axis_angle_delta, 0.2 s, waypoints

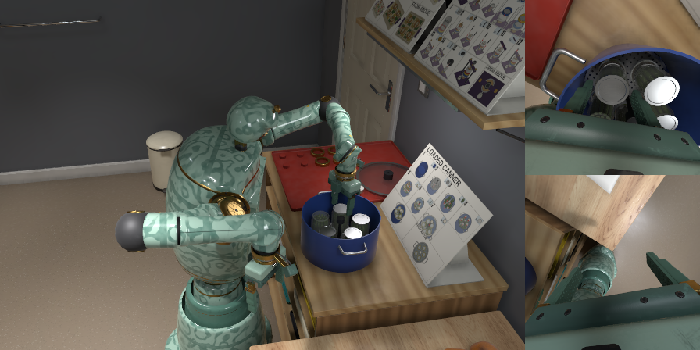R 229 -419 195, 0 0 -100, -48 -88 0, 110. L 441 64 119, -1 1 -100, 62 -78 -1, 65. Base. Camera 319 -1267 1100, -9 83 -54, 99 10 -1

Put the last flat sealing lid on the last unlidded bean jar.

right position: 0.0 0.0 0.0; rotation: 0.33 -0.94 -0.09 0.2
left position: 0.1 0.2 2.1; rotation: -0.91 0.42 0.00 0.6; gripper: 6.8
base: 0.0 0.0 0.0
